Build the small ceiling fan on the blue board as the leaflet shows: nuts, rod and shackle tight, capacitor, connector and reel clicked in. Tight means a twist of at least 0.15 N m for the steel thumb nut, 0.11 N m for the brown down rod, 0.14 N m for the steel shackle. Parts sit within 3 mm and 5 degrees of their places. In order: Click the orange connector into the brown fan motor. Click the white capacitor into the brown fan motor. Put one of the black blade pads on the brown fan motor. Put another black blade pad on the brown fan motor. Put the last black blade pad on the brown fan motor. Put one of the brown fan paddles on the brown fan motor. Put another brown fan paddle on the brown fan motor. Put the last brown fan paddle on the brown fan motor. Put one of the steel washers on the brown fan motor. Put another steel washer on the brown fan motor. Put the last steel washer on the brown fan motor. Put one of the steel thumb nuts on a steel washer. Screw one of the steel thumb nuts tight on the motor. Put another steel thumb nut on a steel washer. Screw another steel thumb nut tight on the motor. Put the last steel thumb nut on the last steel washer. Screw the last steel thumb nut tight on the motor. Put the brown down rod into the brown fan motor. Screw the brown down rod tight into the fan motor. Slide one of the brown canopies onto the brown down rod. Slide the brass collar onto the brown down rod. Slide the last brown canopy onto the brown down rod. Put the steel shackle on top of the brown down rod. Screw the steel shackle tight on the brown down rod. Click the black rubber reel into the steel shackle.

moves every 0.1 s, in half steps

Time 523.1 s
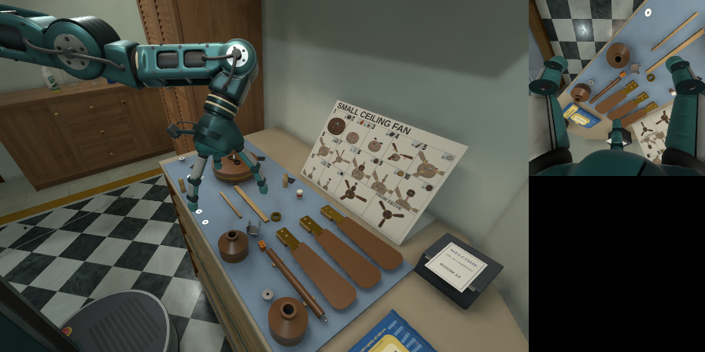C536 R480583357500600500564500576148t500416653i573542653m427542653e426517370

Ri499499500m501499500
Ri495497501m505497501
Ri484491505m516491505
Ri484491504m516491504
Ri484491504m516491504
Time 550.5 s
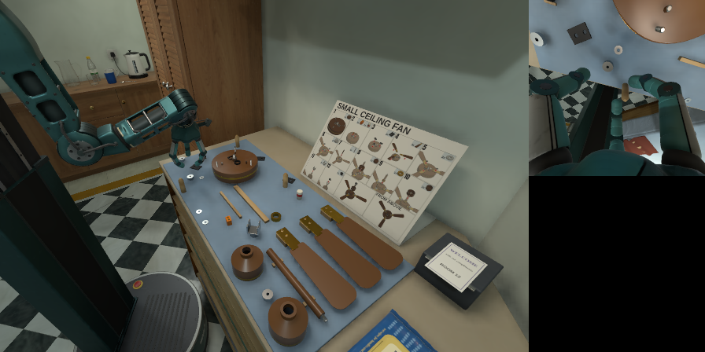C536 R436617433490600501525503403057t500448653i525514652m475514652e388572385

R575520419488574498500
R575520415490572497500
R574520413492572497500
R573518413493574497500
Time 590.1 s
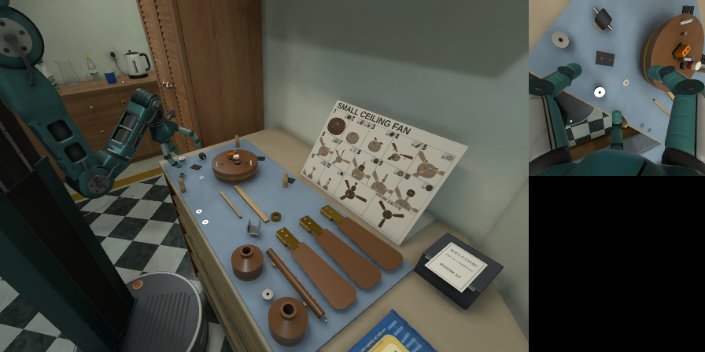C536 R425617451545588517573475437101t500436653i550529653m451528653e382599385

R509458505498436446500t500509500i490494500m510494500
R511462507498436446500t500509500i490494496m510494495
R513468508499436448500t500509500i490494491m510494490
R512474512497438448500t500508500i490494487m510494486
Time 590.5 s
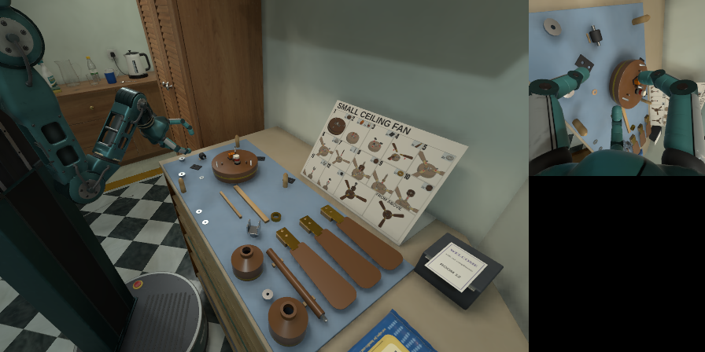C536 R428608453562566542578443475073t500448653i536521649m465520648e379599379

R509480519497438448500t500510497i490494488m510494489
R504488526493436450500t500512491i496498493m504498493
R500496528491434451500t500512488i497498496m503498497
R496502529489434453500t500512487i498499498
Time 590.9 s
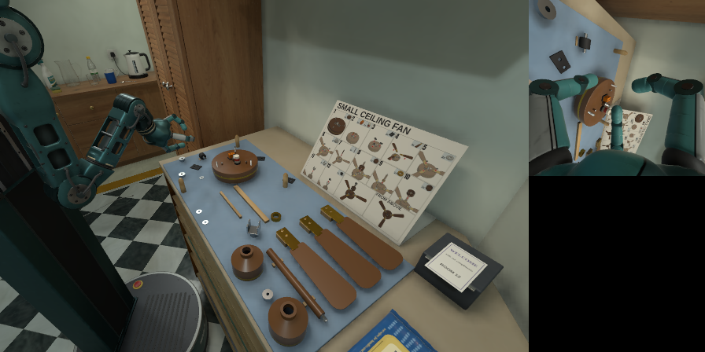C536 R429605459556546569555417511050t500462645i528516637m473515636e376599375

R492506527489434453500t500508496i498499499m503498499
R488512526487434453500t500505502i492495496m510494496
R485520524483432454500t500496502i499500500m500500501
R483524521482432456500t500500496m498501501
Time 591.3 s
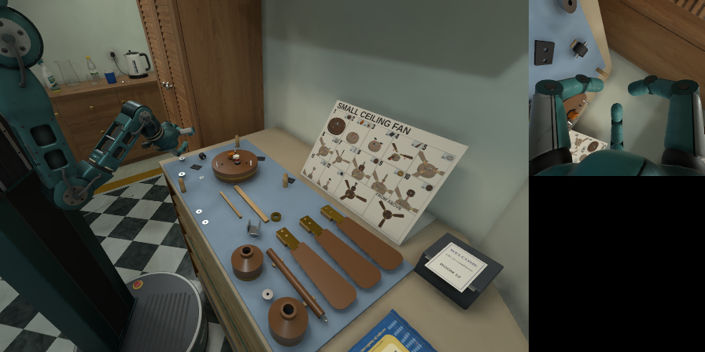C536 R426607465532539587513408537037t500469641i522513634m479512634e375599375

R482528517482432456500t500501495m495503502
R482530513480432456500t500504497i495497498m504497497
R485532508478432457500t500499499i501500500m499501500
R488532504478432457500t500501500i501501501
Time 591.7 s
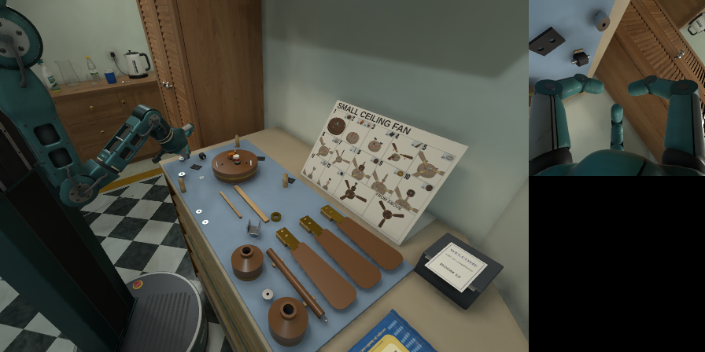C536 R422613468500547588463418544037t500470637i522513635m478513635e377599378

R490530501476432457500
R496528499474432457500t500501500
R499526496472432458500
R507522493470432458500
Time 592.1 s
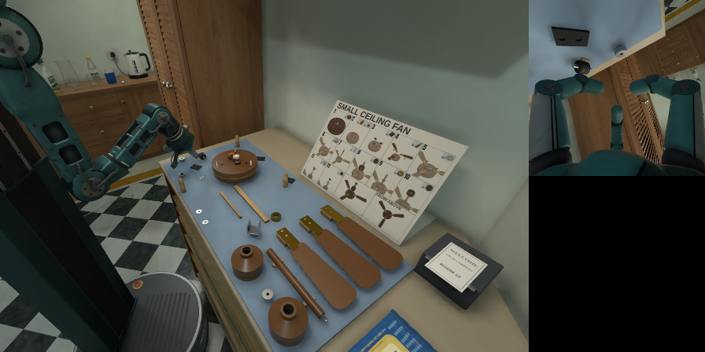C536 R420620467477566571422443527041t500471637i525514636m475515636e382599384

R513518490470432456500
R517514492470432456500
R521510493468432456500
R523510495466434456500
